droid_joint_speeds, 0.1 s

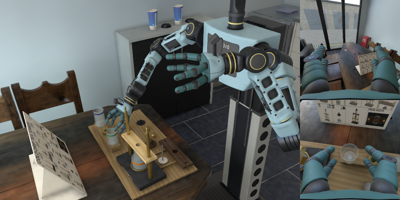R joints 27 60 -59 101 16 -34 146, 547 -275 139, 72 12 -68, 16 -99 0, 70, tips 19 -43 131, 19 43 131, -19 43 131, -19 -43 131. L joints 29 47 14 131 -120 67 -76, 517 270 645, 93 -37 -7, -37 -93 2, 112, tips 19 66 131, 19 -66 131, -19 -66 131, -19 66 131. Torso joints 758. Base. Camera 900 886 992, -38 -77 -51, -88 47 -6

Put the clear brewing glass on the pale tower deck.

[-0.01, -0.30, -0.01, -0.45, -0.09, 0.19, -0.08, 0.38, 0.000, 0.000, 0.000, 0.000, 0.000, 0.000, 0.000, 0.000, 0.000, 0.000, 0.000, 0.000, 0.00, 0.00, 0.01, 0.00, 0.00, 0.00, 0.00, 0.00, 0.000, 0.000, 0.000, 0.000, 0.000, 0.000, 0.000, 0.000, 0.000, 0.000, 0.000, 0.000, 0.000, 0.000, 0.000, 0.00]
